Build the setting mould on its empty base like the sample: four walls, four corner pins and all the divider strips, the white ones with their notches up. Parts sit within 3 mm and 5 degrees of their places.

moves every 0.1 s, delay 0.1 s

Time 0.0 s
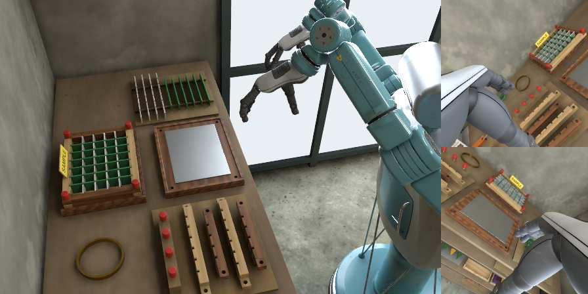C543 R555694548500600500401500489096t515488623i521606624m504606625e612689599 L531661454500600500599500511096t515512623i521394624m504394625e594650407

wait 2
R500501500 L500501500
Re503497501 Le500497497
Re505495502 L499501500e500494496
R500500500e506493502 Le500493495
Re507493502 Le500493494
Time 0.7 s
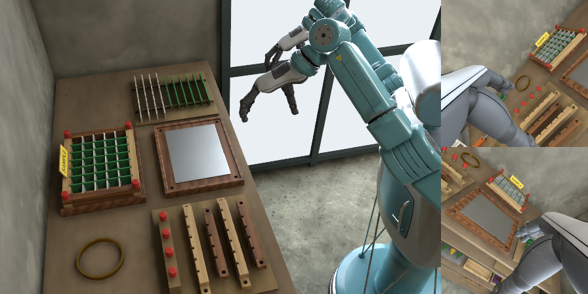C543 R555694548500600500401500489096t515488623i521606624m504606625e613687600 L531661454500600500599500511096t515512623i521394624m504394625e594648406

Re508491502 Le501491494
Re509490503 Le501490494
Re510488503 Le501489493
Re511487503 Le501488493
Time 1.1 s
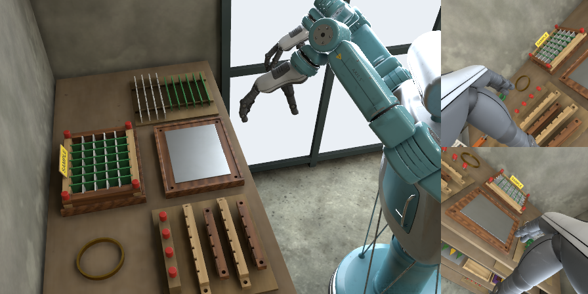C543 R555694548500600500401500489096t515488623i521606624m504606625e616684600 L531661454500600500599500511096t515512623i521394624m504394625e594645404

Re511486503 Le502487493
Re510486502 Le502487494
R500501500e510486502 L500501500e502488494
Re509486502 Le501489495
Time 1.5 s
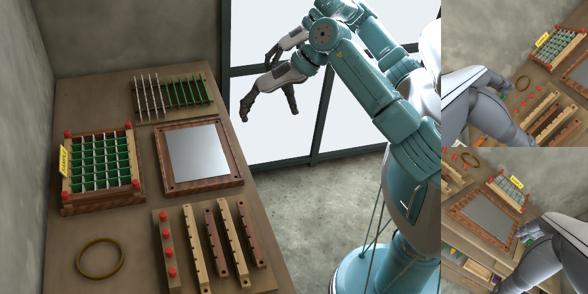C543 R555694548500600500401500489096t515488623i521606624m504606625e620678601 L531661454500600500599500511096t515512623i521394624m504394625e595640401

Re508486502 Le501488495
Re509484502 Le502487495
Re509483502 Le502486496
Re508483501 Le502487496
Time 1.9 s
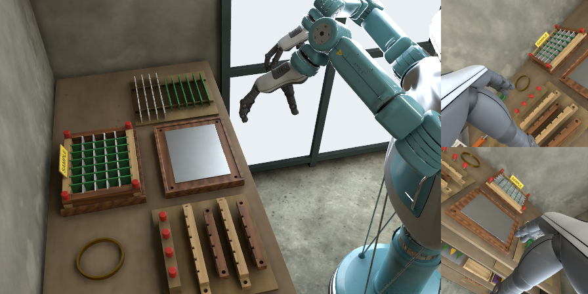C543 R555694548500600500401500489096t515488623i521606624m504606625e625670602 L531661454500600500599500511096t515512623i521394624m504394625e596633399

Re507483501 Le502487496
R500500500e507482501 L500500500e502487497
Re507482501 Le502487497
R500499500e506484501 Le501488498
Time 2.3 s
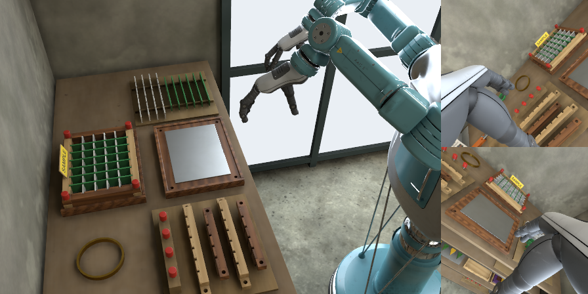C543 R555694548500600500401500489096t515488623i521606624m504606625e628663603 L531661454500600500599500511096t515512623i521394624m504394625e597628397

Re504487501 L500499500e501490498
Re503490500 Le501493499
R500499500e502492500 Le501495499
Re502494500
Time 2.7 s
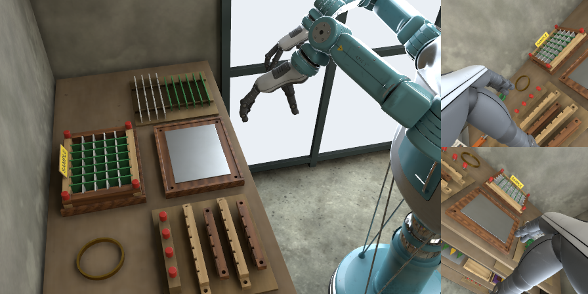C543 R555694548500600500401500489096t515488623i521606624m504606625e629658603 L531661454500600500599500511096t515512623i521394624m504394625e597624397

L500498500
hold
hold
hold
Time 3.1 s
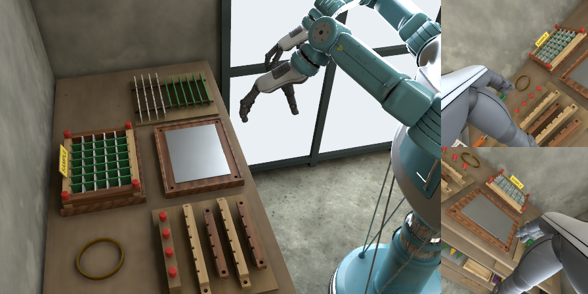C543 R555694548500600500401500489096t515488623i521606624m504606625e629657603 L531661454500600500599500511096t515512623i521394624m504394625e597624397

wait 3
L500500500
Re500501501
Re500501501
Re500501501
hold
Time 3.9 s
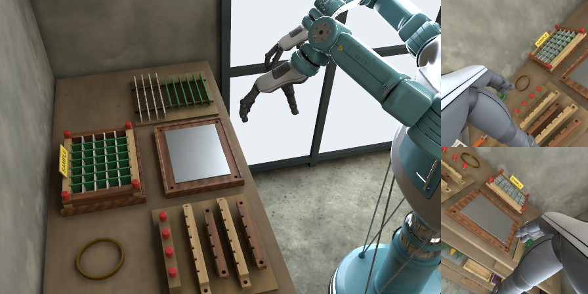C543 R555694548500600500401500489096t515488623i521606624m504606625e629657603 L531661454500600500599500511096t515512623i521394624m504394625e597624397

Re500500501
Re500500501
hold
hold
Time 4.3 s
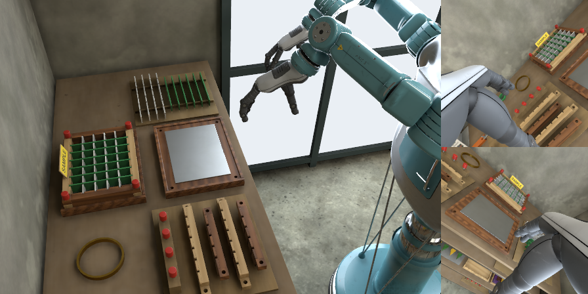C543 R555694548500600500401500489096t515488623i521606624m504606625e629657603 L531661454500600500599500511096t515512623i521394624m504394625e597624397

hold
Re496516499 Le500500499
hold
Re496520499 Le499500500
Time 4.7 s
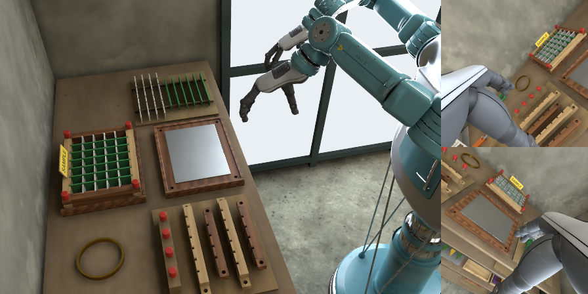C543 R555693548500600500401500488096t515488623i521606624m504606625e629659603 L531661454500600500599500511096t515512623i521394624m504394625e597624397

hold
Re497522498
Re496526498
Re497526498
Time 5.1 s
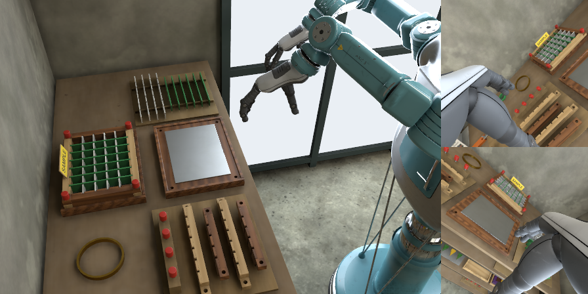C543 R555693547500600501401500487096t515488623i521606624m504606625e627661603 L531661454500600500599500511096t515512623i521394624m504394625e597624397

Re495530496
Re493532494
Re488535490
Re485537486
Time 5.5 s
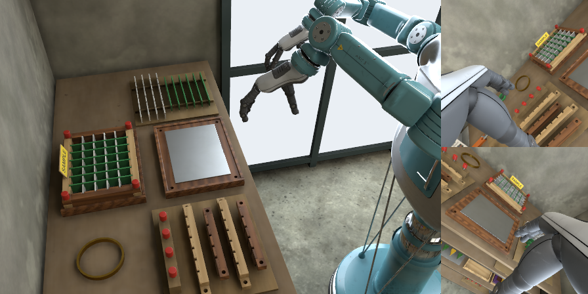C543 R555693548500600500401500489096t515488623i521606624m504606625e624676600 L531661454500600500599500511096t515512623i521394624m504394625e597624397

Re483538482
Re483538479
R500500500500500500500e487529482
R500500500e493513491
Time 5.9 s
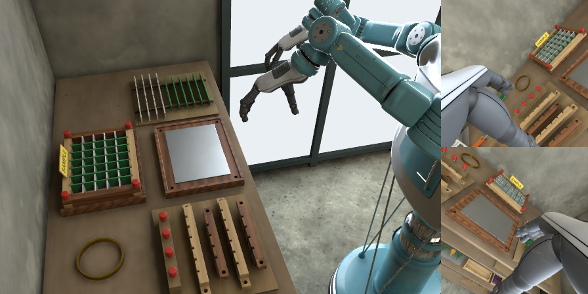C543 R555694548500600499401500488096t515488623i521606624m504606625e618691592 L531661454500600500599500511096t515512623i521394624m504394625e597624397

hold
hold
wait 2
B501499500
B505494500
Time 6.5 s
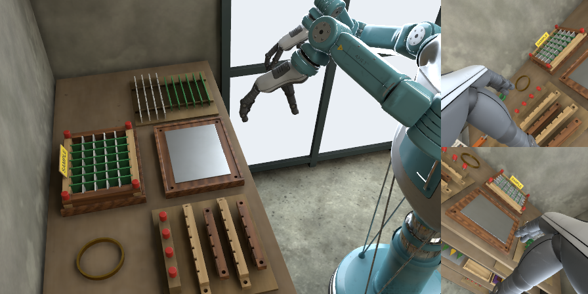C543 R555693548500600500401500488096t515488623i521606624m504606625e617692592 L531661454500600500599500511096t515512623i521394624m504394625e597624397

B511487500
B518479499
B524472499
B529465499
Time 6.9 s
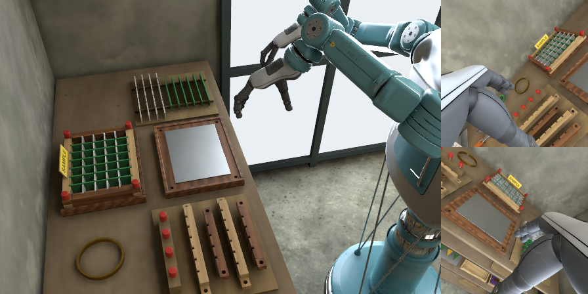C543 R549693554500600500401500489096t515488623i521606624m504606625e609692600 L524661460500600500599500511096t515512623i521394624m504394625e589624405

B533460499
B537455499
B540452498
B542450498
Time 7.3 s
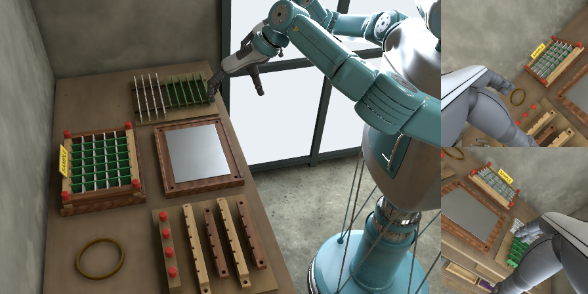C543 R532693571500600500401500489096t515488623i521606624m504606625e592692617 L507661477500600500599500511096t515512623i521394624m504394625e570624422

B543449498
B543450499
B541451499
B539454499
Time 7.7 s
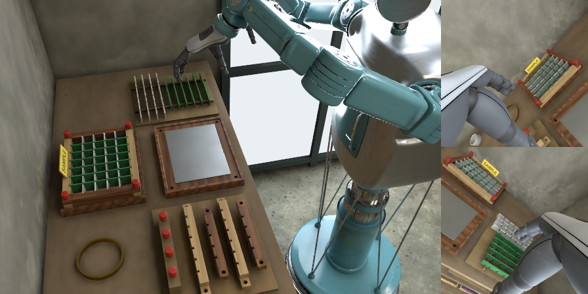C543 R513694590500600500401500489096t515488623i521606624m504606625e576692633 L488661496500600500599500510096t515512623i521394624m504394625e554624438

B536457498
B532462499
B527468499
B521475499
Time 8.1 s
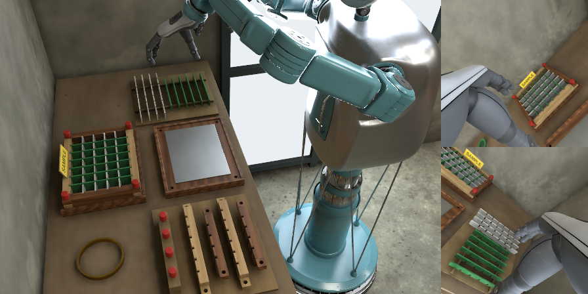C543 R495694608500600500401500490096t515488623i521606624m504606625e558692651 L470661514500600500599500510096t515512623i521394624m504394625e536624456

B515482499
B509490500
hold
hold
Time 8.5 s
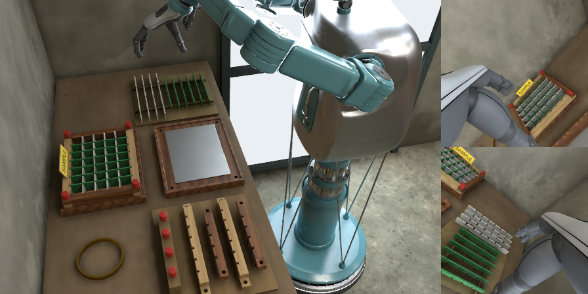C543 R487694616500600500401500490096t515488623i521606624m504606625e550692658 L461661522500600500600500510096t515512623i521394624m504394625e527624464

hold
hold
hold
hold
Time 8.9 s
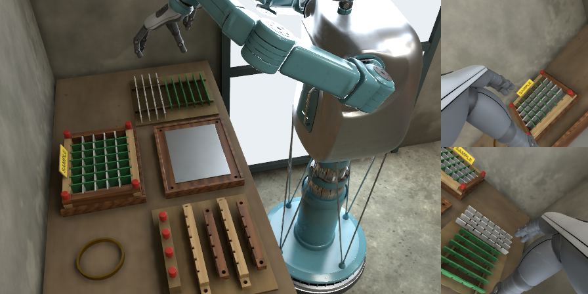C543 R488693616500600500401500490096t515488623i521606624m504606625e551692658 L462661522500600500600500510096t515512623i521394624m504394625e528624464

hold
R490505497t500504501i500497501m500496500e497496500 L505506491500502500500t500497501i500503501m500504500
R478510494t500509501i500491501m500491500e492494499 L510512482500505500500t500491501i500509501m500509500
R466515489500499500500t500510501i500489501m500488500e483500491 L513515475500510500500t500488501i500511501m500512500
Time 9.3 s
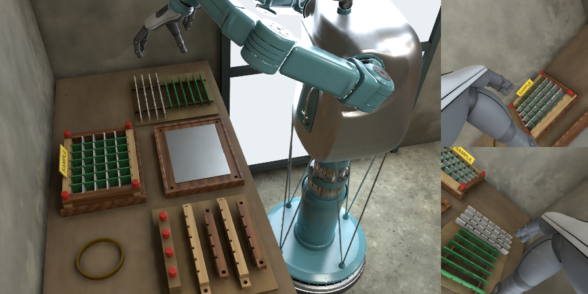C543 R485695615500600500401500490096t515490624i521604625m504604625e549690658 L463663519500600500600500508096t515511624i521396625m504396625e528625458

R458519487500497500500t500513500i500488500m500488500 L513516473500515500500t500488500i500512500m500512500
R453522486500497501500t500512500i500489500m500488500 L512514476500518500500t500489500i500511500m500512500
R452523486500497501500t500512500i500489500m500488500 L511512480500519499500t500488500i500511500m500512500
R451523486500497501500t500513500i500489500m500488500 L510510483500519499500t500487500i500511500m500512500
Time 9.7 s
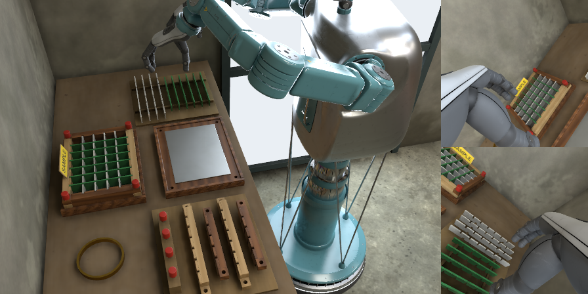C543 R467703610501600500401501487067t515506624i521588626m504588625e538694649 L469669509499600500599501486068t515495624i521412626m504412625e532631442

R451523486500497501500t500512500i500489500m500488500e473510468 L509510484500519500500t500488500i500511500m500512500
R451524485500496501500t500510500i500488500m500488500e473508466 L508511484500519500500t500490500i500512500m500512500
R452525485500496501500t500509500i500488500m500488500 L508511484500519499500t500492500i500505500m500505500
R454528486501497501500t500509500i500487500m500488500 L508510484500519499500t500498500i500505500m500504500
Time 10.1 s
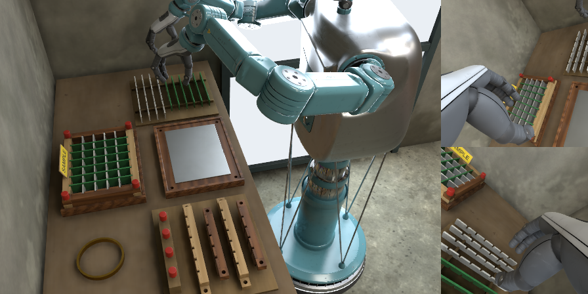C543 R447713604501600499402501482039t515519624i521573626m504573625e527696636 L473673502499600500591500459039t515481625i521426626m504427625e536637431

R456532487500497501500t500510500m500489500 L509510484500519500500t500497500m500502500
R460537488500497501500t500510500i500493500m500494500 L509510483500520500500t500498499i500504499
R465541489t500503499i500495499m500498499 L509510483500520499500t501488498i500509498m500505499
R472544492t501513496i499488497m500494498 L509510484500519499500t500498500i500501500m500501500e509511487
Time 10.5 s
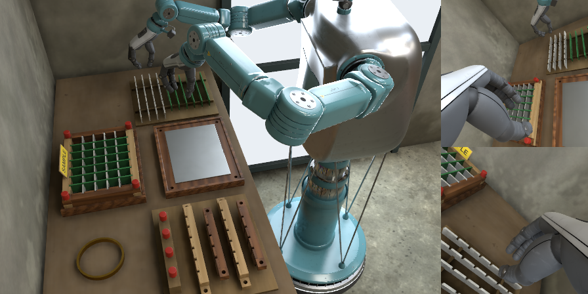C543 R429727598501600500403501478016t515531625i521562626m504562626e518695622 L476678495500600500576500435032t515477624i521431625m504429625e540644424

R480545494t500502500i500499500m500499500 L509510484500519500500t500502501i500497501
R489541497t501508498i500495498m500497499 L508510484500519500500t499505501
R495534498t499495502i501505501m500502501 L508510483500519500500i500498500m500499500
R498521500t499497501 L509510484500519500500
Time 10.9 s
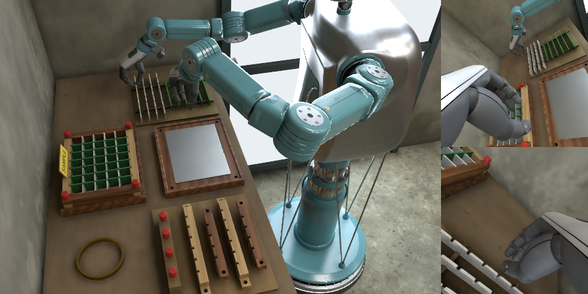C543 R422745596501600500403501478005t516537623i521555624m504559624e516696614 L480682488500600500555500416031t515476625i521430626m504430625e543649420

L509510484500519500500
L509511484500519500500
L509510483499519500500
L509510483499520499500
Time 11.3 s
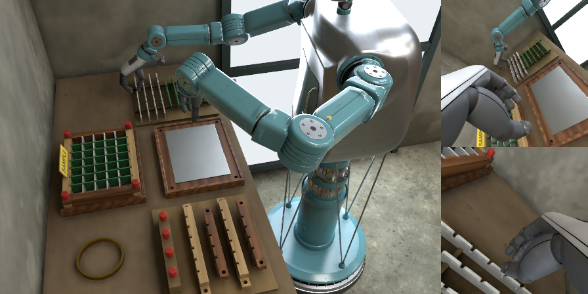C543 R422748596500600500403500478012t515533624i521560625m504560625e516696613 L484686481500600500530501405032t515477624i521430625m504430625e545654417

R500500500 L508510484500519500500e499505500
L508511484500519500500e501504499
L509511484500519500500
L509511484499519500500
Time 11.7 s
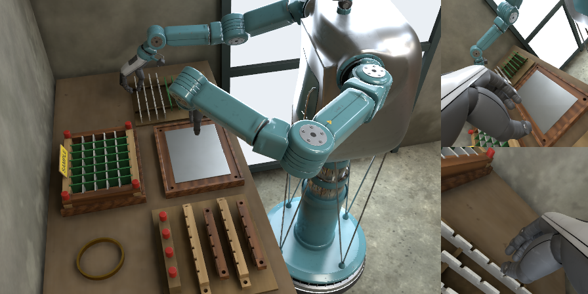C543 R422748596500600500403500478012t515533624i521560625m504560625e516696613 L488691474500600500502500400032t515477624i521430625m504430625e545657417

L508510484499519500500
L508511484500519499500
L508511484500519500500
L508511484499519500500
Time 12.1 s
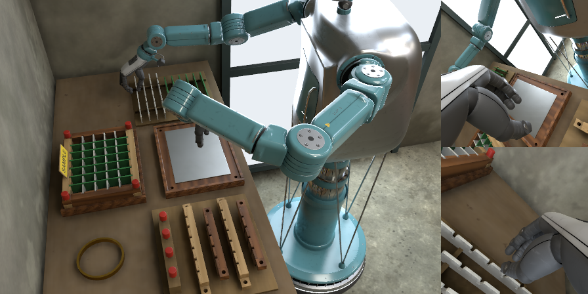C543 R422748596500600500403500478012t515533624i521560625m504560625e516696613 L491694469500600500478500403032t515477624i521430625m504430625e545659417

L509511485499519500500
L509512485500519500500
L508513485500519500500e497502502
L508513485499519500500e498501502
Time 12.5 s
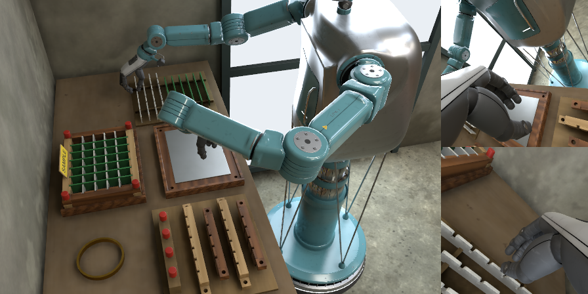C543 R422748596500600500403500478012t515533624i521560625m504560625e516696613 L495699462500600500451500413032t515477624i521430625m504430625e544661418

L507512485499519500500e496502503
L508513485500519499500e498504502
L508513486500519500500
L507514486500519500500
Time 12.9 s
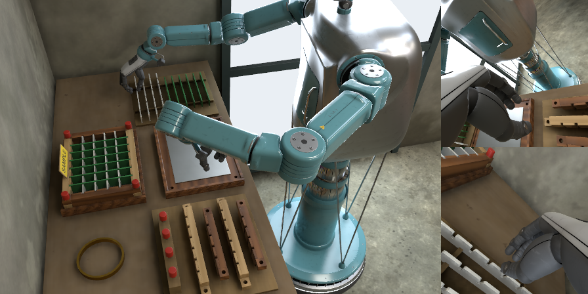C543 R422748596500600500403500478012t515533624i521560625m504560625e516696613 L499706455500600500427500432032t515477624i521430625m504430625e543663419

L507514486499519500500e499497501
L507515487499519500500e500490500
L508516486500519500500e501489499
L509522483500519500500e502495498
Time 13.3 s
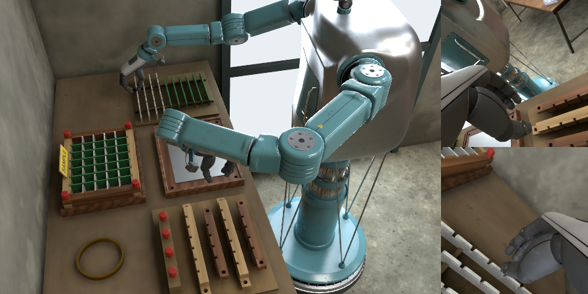C543 R422748596500600500403500478012t515533624i521560625m504560625e516696613 L501711450500600500412500452032t515477624i521430625m504430625e543661419

L510527481500518500500e503503497
L512536479500513500500e507511494
L512544478500507500500e510516493
L510547481e506518496
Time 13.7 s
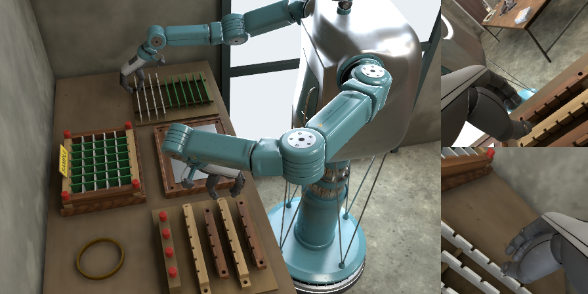C543 R422748596500600500403500478012t515533624i521560625m504560625e516696613 L506725441500600500403500476032t515477624i521430625m504430625e546664417

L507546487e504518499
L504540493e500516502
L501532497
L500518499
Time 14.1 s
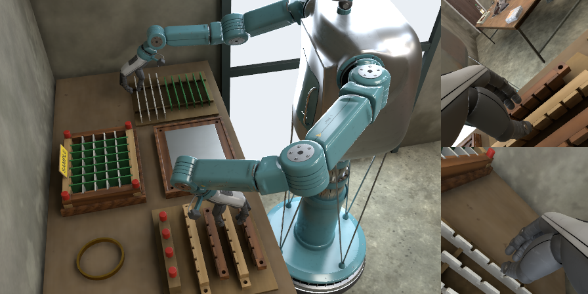C543 R422748596500600500403500478012t515533624i521560625m504560625e516696613 L509743436500600500403500477032t515477624i521430625m504430625e546671417

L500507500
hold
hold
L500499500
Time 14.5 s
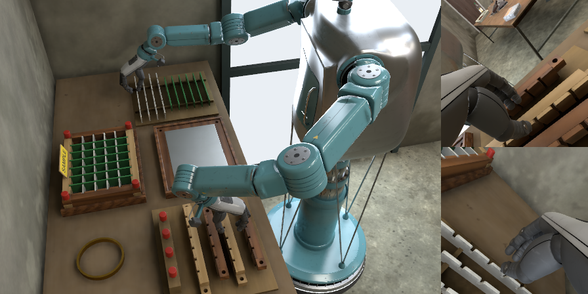C543 R422748596500600500403500478012t515533624i521560625m504560625e516696613 L509746436500600500403500477032t515477624i521430625m504430625e546672418

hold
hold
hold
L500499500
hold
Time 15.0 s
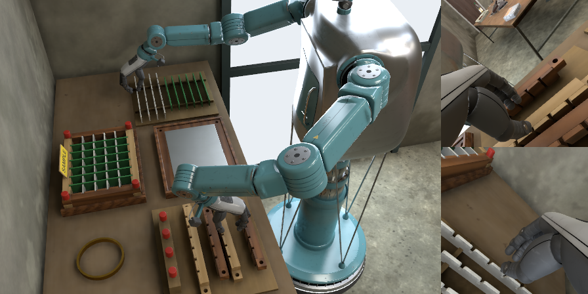C543 R422748596500600500403500478012t515533624i521560625m504560625e516696613 L509746436500600500403500477032t515477624i521430625m504430625e546672418

hold
hold
L497502511i500499500m500499500
L492503524
L488503537
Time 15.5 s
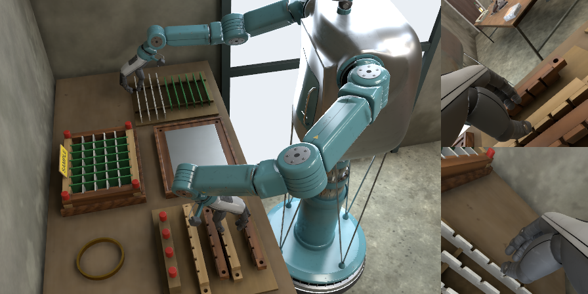C543 R422748596500600500403500478012t515533624i521560625m504560625e516696613 L508746437500600500403500477032t515477624i521430625m504430625e545672418

L485503543500499500500
L484504546e477504525
L485505544500499500500e478504527
L488504537e483504523
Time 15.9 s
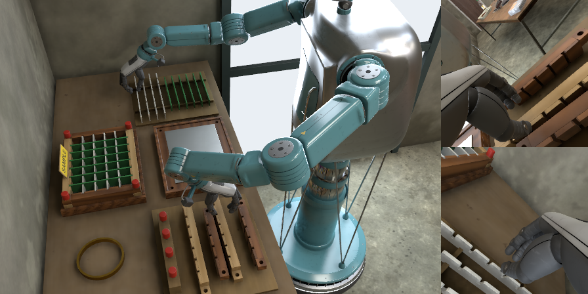C543 R422748596500600500403500478012t515533624i521560625m504560625e516696613 L502748457500600500403500476033t515477624i521429625m504429625e534675430

L491505527
L495509514
L498512504
L500514499
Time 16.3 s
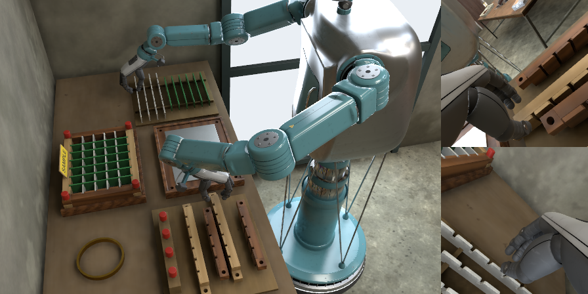C543 R422748596500600500403500478012t515533624i521560625m504560625e516696613 L498750466500600500403500476033t515477624i521429625m504429625e531677435

L501513500
L501508500
hold
hold
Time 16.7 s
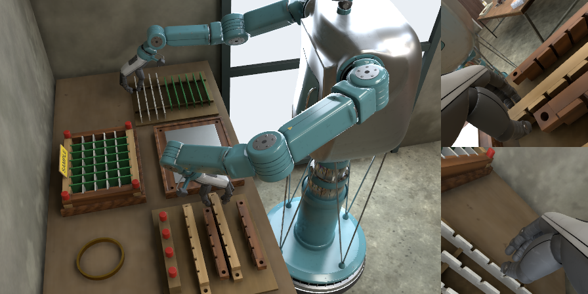C543 R422748596500600500403500478012t515533624i521560625m504560625e516696613 L499755466500600500403500476033t515477624i521429625m504429625e531680436

Lt500497500i500502500m500503500
Lt500494500i500505500m500505500
Lm500505500
Lt500495500i500505500m500505500
Lt500495500i500505500m500505500
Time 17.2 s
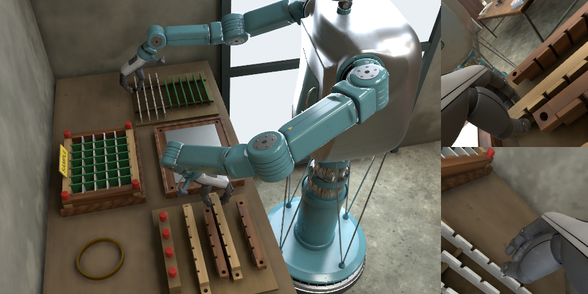C543 R422748596500600500403500478012t515533624i521560625m504560625e516696613 L499755466500600500403500476024t515473625i521433625m504433625e531680436

Lt500501500i500505500m500501500
Lt500496498i500502499m500501499
Lt501486496i500507498m500504498
Lt502477493i499511496m500507498
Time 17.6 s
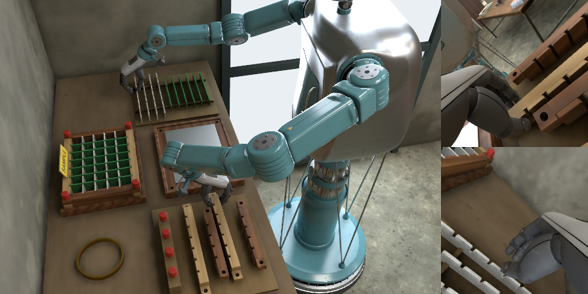C543 R422748596500600500403500478012t515533624i521560625m504560625e516696613 L499755466500600500403500476022t515473625i521436626m504435625e531680436

Lt502476492i499514495m500508497
Lm500509497
L502500501i500515495
L504500501
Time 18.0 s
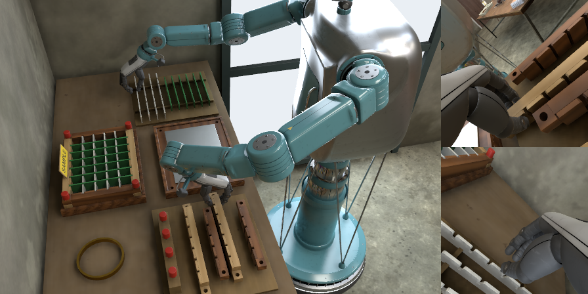C543 R422748596500600500403500478012t515533624i521560625m504560625e516696613 L499755466500600500403500476018t515469624i521436625m504436625e531680436

L505500501
L505500501
L505500502
L505500501
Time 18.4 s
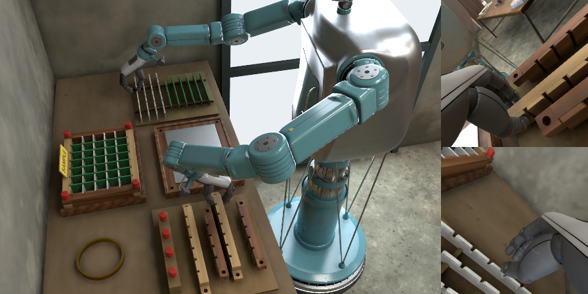C543 R422748596500600500403500478012t515533624i521560625m504560625e516696613 L501755466500600500403500476018t515470624i522437625m504436625e532680434

L506500501
L505500501
L503500501
hold
